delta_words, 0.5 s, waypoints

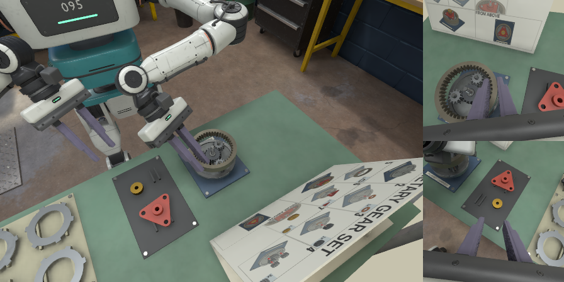R -288 473 325, 42 86 -28, -55 0 -84, 40. L -38 511 304, 55 76 -34, -54 1 -84, 16. Camera 591, -2 81 59, 100 2 0

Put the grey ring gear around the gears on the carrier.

R right 0 L left 2 down 15 tipaway 1 close 16
